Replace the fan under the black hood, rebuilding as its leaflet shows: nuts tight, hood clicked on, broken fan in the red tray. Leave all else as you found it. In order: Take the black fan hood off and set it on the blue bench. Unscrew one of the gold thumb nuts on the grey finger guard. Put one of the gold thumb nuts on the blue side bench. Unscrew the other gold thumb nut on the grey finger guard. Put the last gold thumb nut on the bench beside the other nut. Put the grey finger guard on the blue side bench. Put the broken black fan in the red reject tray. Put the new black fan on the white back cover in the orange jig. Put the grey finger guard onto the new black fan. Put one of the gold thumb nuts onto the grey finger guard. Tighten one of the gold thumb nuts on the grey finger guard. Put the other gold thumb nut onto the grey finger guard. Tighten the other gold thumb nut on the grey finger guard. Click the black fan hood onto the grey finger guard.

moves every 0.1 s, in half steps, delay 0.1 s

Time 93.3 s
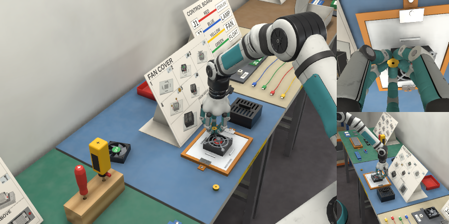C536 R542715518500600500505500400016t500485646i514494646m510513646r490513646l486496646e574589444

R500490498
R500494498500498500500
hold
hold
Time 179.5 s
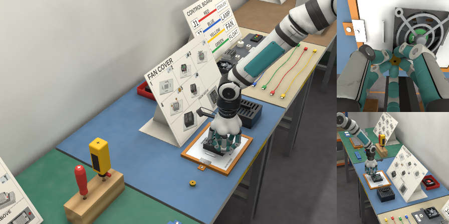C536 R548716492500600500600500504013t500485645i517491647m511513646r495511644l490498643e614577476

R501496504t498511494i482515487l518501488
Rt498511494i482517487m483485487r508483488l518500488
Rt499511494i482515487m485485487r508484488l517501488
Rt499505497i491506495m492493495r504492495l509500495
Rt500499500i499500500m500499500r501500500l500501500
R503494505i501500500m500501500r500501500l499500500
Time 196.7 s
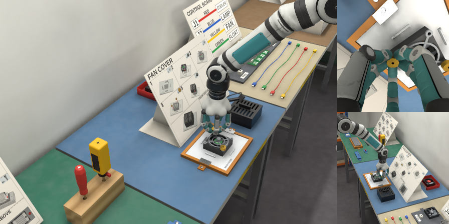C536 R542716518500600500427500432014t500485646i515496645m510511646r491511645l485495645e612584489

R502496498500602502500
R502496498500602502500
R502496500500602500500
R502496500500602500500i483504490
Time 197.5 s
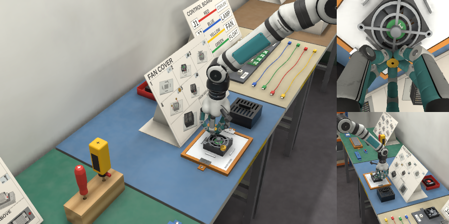C536 R542716518500600500425500566014t500485646i515495645m510511646r491511645l485495645e612584489

R502496498500602500500
R502496498500602500500
R502496498500602502500
R502496500500604502500
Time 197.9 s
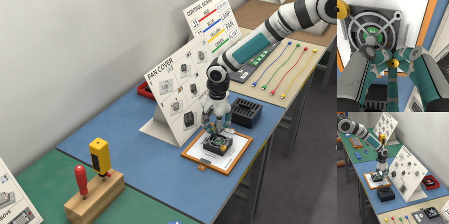C536 R542716518500600500494500600014t500485645i515496645m509512646r491511646l485495645e612584488

R502496500500604500500
R502496500500602500500
R502496498500602502500i483503490m486486488l518506489
R502496498500602502500
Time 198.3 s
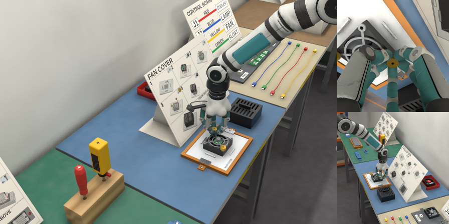C536 R542716518500600500574500568014t500485645i515496645m509512646r491511646l485495645e612584489

R502496498500602500500
R502496500500602500500
R502496500500602500500
R502496498500576500500
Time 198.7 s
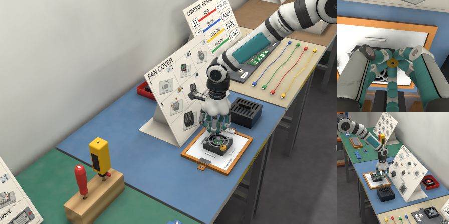C536 R542716518500600500600500496014t500485645i515496645m509512646r491511646l485495645e612584489

R502496498500534500500
hold
hold
Ri483502490l517507489
hold
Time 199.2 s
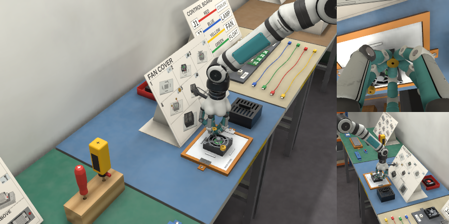C536 R542716518500600500598500481014t500485645i515495645m509512646r491511646l485496645e612584489

R502494498
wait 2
R502492498500498502500t500509495i488501493m490490492r509490492l513504492
R502492498500494502500t500503499i496500498m497497498r503497498l504501498
R502492498500492500500t500499500i501500500m500501500r500501500l499500500
R502492500500482500500
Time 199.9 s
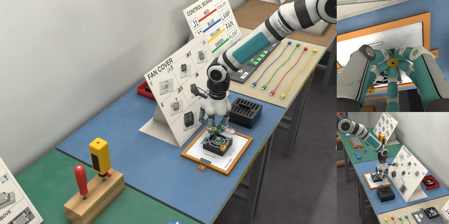C536 R542716518500600500599500483015t500484646i516495646m510512646r491512646l485495646e612584489

R502494500500448500500t500500499m500500499r500500499
R502496500502416500500t500499499i500499499m500500499r500500499l499500499
R502498498500402500500t500497499i502498499m502502499r498502499l497499499
R504498499500398500500t500493500i506497500m504506500r496506500l494498500
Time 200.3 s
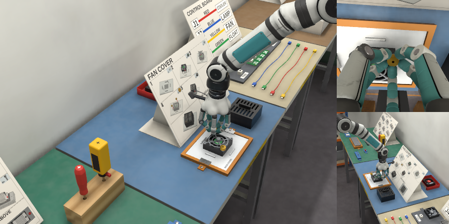C536 R542715518500600500598500521019t500483646i517495646m510514646r489513646l484495645e612584488

R504498501500396500500t500494501m505506500r496507500l495498501
R502498500500398500500i504499501m503504501r498505501l496498501
R502498500500398500500t500499501l498499501
R502498498500398500500m500500501
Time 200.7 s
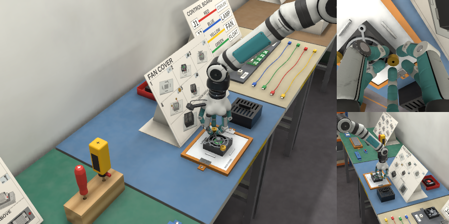C536 R542715518500600500546500589033t500476646i523493646m515520646r486519646l478493646e612584488

R502498498500398500500
R504498499500398500500
R504498501500398500500
R502496500500396500500
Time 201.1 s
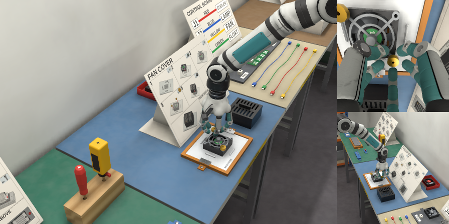C536 R542715518500600500470500595033t500476647i523493646m515520647r486520646l477493646e612584488

R502498500500396500500
R502498498500398500500
R502498498500398500500
R502496500500398500500
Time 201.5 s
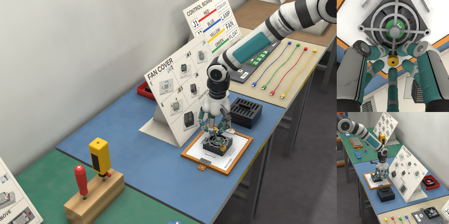C536 R542715518500600500411500545033t500476647i523493646m515520647r486520646l477493646e612584488

R502498500500398500500
R502498500500398500500
R502498498500398500500
R504496499500398500500
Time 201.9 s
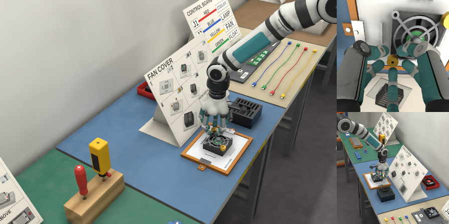C536 R542715518500600500402500478033t500476647i523493646m515520647r486520646l477493646e612584489

R504498499500398500500
R502498500502398500500
R502498500502398500500
R502496498500396500500
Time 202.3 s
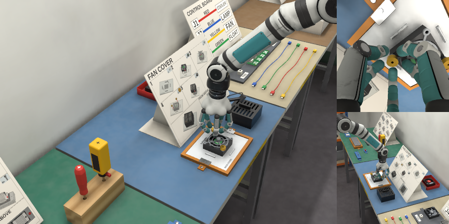C536 R542715518500600500446500416033t500476647i523493646m515520647r486520646l477493646e612584488

R502496498500396500500
R502498500500398500500
R502498500500398500500
R502498500500398500500
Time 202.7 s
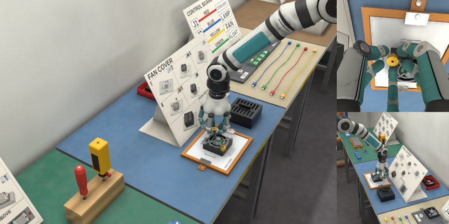C536 R542715518500600500522500403033t500476647i523493646m515520647r486520646l477493646e612584488

R504498499500398500500
R504498499500426500500
R502496498500468502500
hold
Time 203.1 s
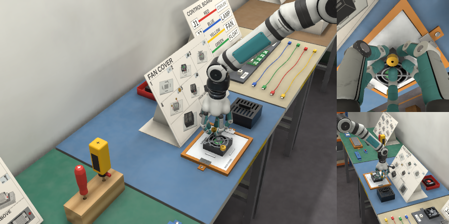C536 R542715518500600500581500442033t500476647i523493646m515520647r486520646l477493646e612584488

R502498500500500500500
hold
hold
hold
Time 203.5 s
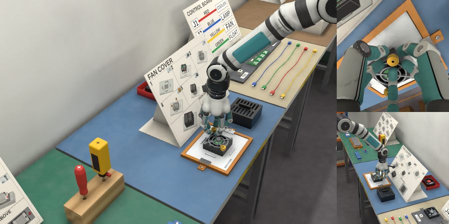C536 R542715518500600500582500443033t500476647i523493646m515520647r486520646l477493646e612584488

R504498501500502500500t500502500i499500500m498498499r501499500l501500500
R502500500500506500500t500506500i496501500m496495499r503496500l505501500
R502500500500508500500t500506500i492502500m494493500r505493500l508503500
R502500498500516500500t500505500i491503500m497497500l504502500
R502498498500552502500t500505500i496502500m497496500l505502500
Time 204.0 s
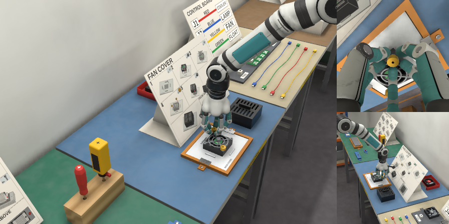C536 R542715518500600500579500438021t500481647i518494647m511515647r489516647l482494647e612584489

R502498498500586502500t500501500i499500500m499499500r500499500l501500500
R504498499500600500500t500505497i492503495m495493496r504494496l508502496
R502498498500602500500t500510493i485505490m490487490r509488491l515504490
R502498500500602500500t500514491i480507487m487483486r512484487l520506487
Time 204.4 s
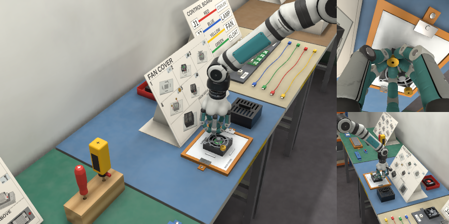C536 R542715518500600500526500403016t500484646i516494646m510513646r491512646l484495646e612584489

R502496500500602500500t500513492i482506488m487485488r511485489
R502494500500602500500r510486490
R502494500500602500500l518504489
R502496500500604500500i482505489
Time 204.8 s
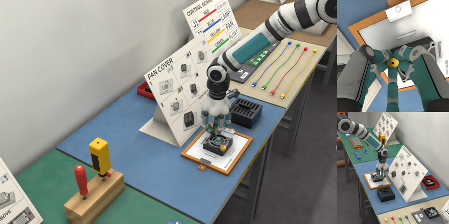C536 R542716518500600500450500413014t500485645i515495645m509512645r491511645l485496645e612584489

R502496498500604500500
R502496498500602502500
R502496498500602502500
R502496498500602500500
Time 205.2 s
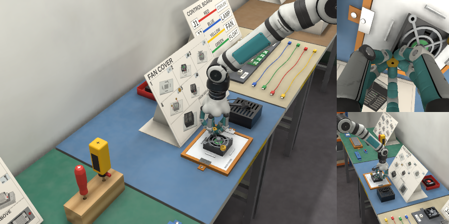C536 R542716518500600500403500474014t500485645i515495645m509512645r491511645l485496645e612584489

R502496498500602500500
R502496498500602500500
R502496500500602500500i482504489r512487490l519504488
R502496500500604502500
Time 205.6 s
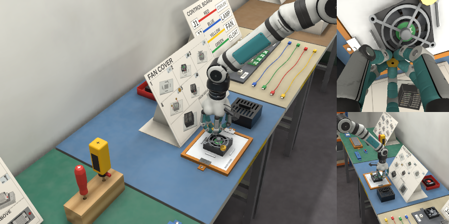C536 R542716518500600500409500541014t500485645i515496645m509512645r491511645l485496645e612584488

R502496498500604502500
R502496498500602500500
R502496498500602500500
R502496498500602502500
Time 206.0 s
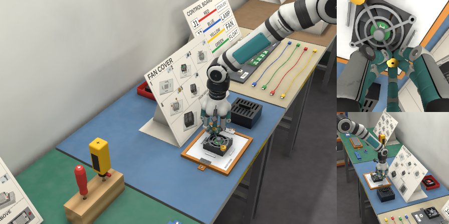C536 R542716518500600500465500594014t500485645i515495645m509512645r491512645l485496645e612584489

R502496498500602502500
R502496500500604500500i482503489m486486488l519503488
R502496500500604500500
R502496498500602502500
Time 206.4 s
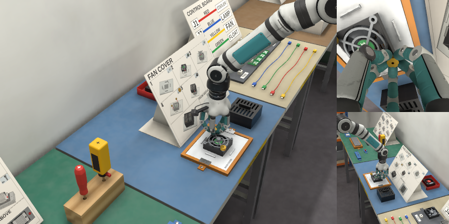C536 R542716518500600500542500591014t500485645i515495645m509512645r491512645l485496645e612584489

R502496498500602502500
R502496498500602500500
R500496500500602500500
R500496500500602500500
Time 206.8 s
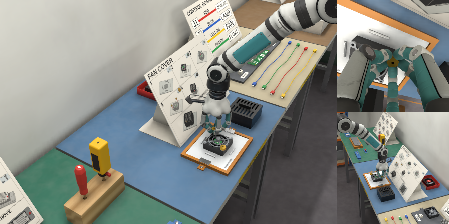C536 R542716518500600500597500525014t500485645i515495645m509512646r491512645l485495645e612584489

R502496498500576500500
R502496498500534502500
hold
Rt500511494i484502491m487487489r510489491l517504489
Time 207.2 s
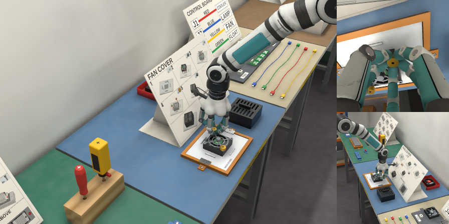C536 R542716518500600500598500481014t500485645i515495645m509512646r491512645l485495645e612584489

Rt500509495i487501493m489490491r508491493l515503491
R502494500500498500500t500504498i493501497m494495496r504495497l507501496
R502494500500496500500t500500499i499500500m500499500r500499500l501500500
R502494500502492500500t500500499i500500499m501500500r500501500l499500500
R502494500502488500500t500500499i500500499
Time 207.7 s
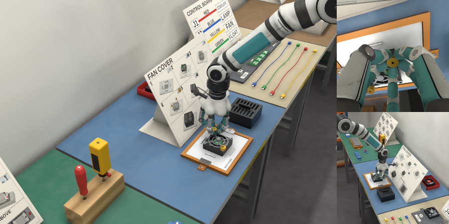C536 R542716518500600500598500482016t500483646i516495646m510513646r491512646l484495646e612584489

R502496498500464500500t500499500i500500499m500500499r500501499l500500499
R502496498500428500500i501499499m500501499r500501499l499499499
R502498500500404500500t500494501i505498500m503505500r497505500l495498500
R502498500500398500500i506498500m504506500r496506500
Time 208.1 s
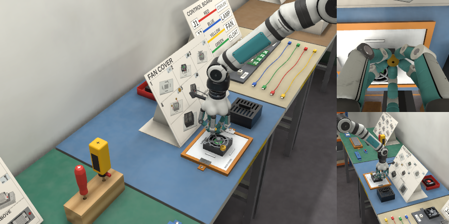C536 R542715518500600500597500522020t500482645i517494645m511514646r489514646l483494645e612584488

R504498499500398500500i505499501r496505501l495499501
R504498499500398500500m502503501r498503501
R502498500500398500500t500499501
R502498500500398500500t500499500
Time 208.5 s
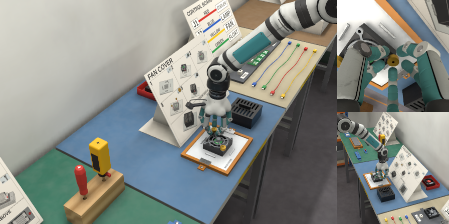C536 R542715518500600500561500579032t500477646i523493646m514519646r486519646l478493646e612584488

R502498498500398500500t500499500
R502498498500396500500
R502498500500396500500
R504498501500398500500
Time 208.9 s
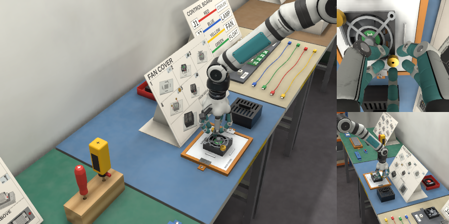C536 R542715518500600500487500599033t500476646i523493646m515520647r486520646l478493646e612584488

R504496501500398500500
R502496498500398500500
R502498498500398500500
R502498498500398500500
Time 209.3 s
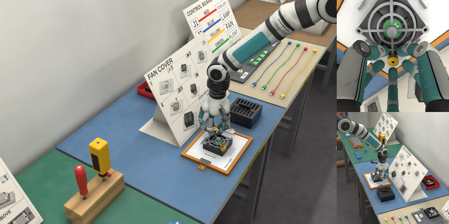C536 R542715518500600500420500560033t500476647i523493646m515520647r486520646l478493646e612584489

R502498500500398500500
R502498500500398500500
R502498500502398500500
R502496498502398500500
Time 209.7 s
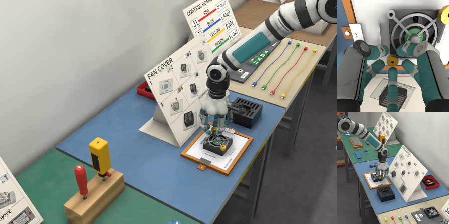C536 R542715518500600500401500486033t500476647i523493646m515520647r486520646l478493646e612584489

R502496498500396500500
R504498501500396500500
R504498501500398500500
R502498498500398500500
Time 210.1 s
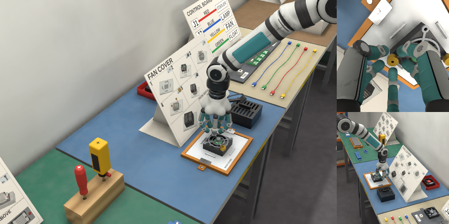C536 R542715518500600500440500420033t500476647i523493646m515520647r486520646l478493646e612584489

R502498498500398500500
R502498498500398500500
R502496500500398500500
R502498500500398500500
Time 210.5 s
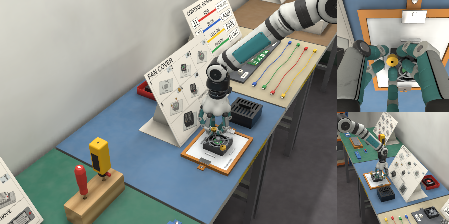C536 R542715518500600500524500403033t500476647i523493646m515520647r486520646l478493646e612584489

R504498501500398502500
R504498499500410502500
R502496498502450500500
hold
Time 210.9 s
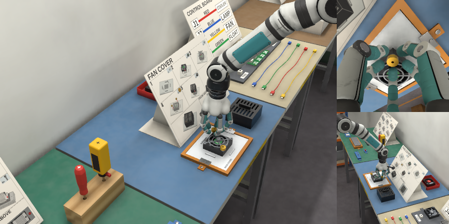C536 R542715518500600500578500437033t500476647i523493646m515520647r486520646l478493646e612584489

R502498500500498500500
hold
hold
hold
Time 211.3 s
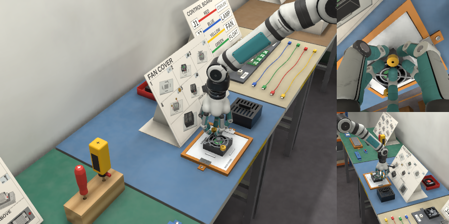C536 R542715518500600500582500443033t500476647i523493646m515520647r486520646l478493646e612584488

R502498498500504500500m499499500
R502500498500506500500t500504500i497501500m497496500r502497500l503501500
R502500498500508502500t500507500i494502500m495494500r504494500l506502500
R502498500500518502500t500508500i491503500m497495499r506492500l509503500
